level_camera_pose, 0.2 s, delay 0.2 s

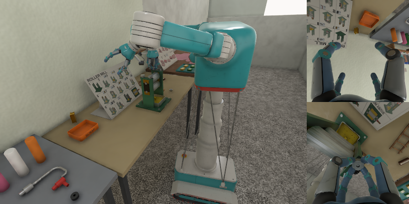R -23 369 1156, -1 100 1, 54 0 84, 22, tips 0 -18 122, 18 0 122, 0 17 122, -17 0 122. L -210 238 839, -77 63 7, 38 55 -75, 103, tips 0 59 123, 59 0 123, 0 -58 124, -59 0 123. Base. Camera 619, -3 49 87, 100 6 0
R494592539499600501554500584022t500500500i500500500m500500500r500500500 L447559460423563507538555425103t500500500i500500500m500500500r500500500 B500500500

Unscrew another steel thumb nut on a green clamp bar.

R494592539499600501469499595007t500511495i483500491m499482490r517500491 L447559460423563507538555425104
